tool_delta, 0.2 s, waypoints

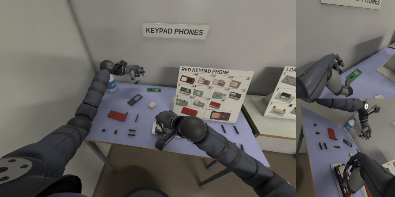R 67 482 281, 2 99 14, -52 -11 85, 2, tips 18 34 106, 18 58 108, 7 44 68, -10 42 60, -22 40 55. L -39 429 598, 60 80 -7, -40 22 -89, 28, tips 16 -17 107, 16 -77 108, 6 -44 74, -10 -40 66, -22 -39 60. Base. Head 17 45. Camera 552, 0 71 70, 100 0 0

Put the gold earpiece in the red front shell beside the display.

R470492504501502530498t500503499i500497499m500500499r499500499l500500499 L500500500500500500499i499500500m500500500r500500500l501500499
